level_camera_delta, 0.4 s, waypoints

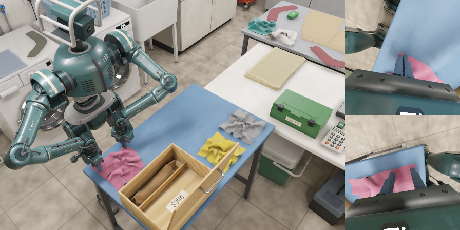R -427 1259 874, 0 100 0, -73 0 68, 42. L -302 1270 1017, -1 100 -1, 91 1 -42, 2. Base. Camera 2084, -3 72 70, 100 4 0

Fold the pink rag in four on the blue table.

R500500502 L501503500500500500501 B500500500
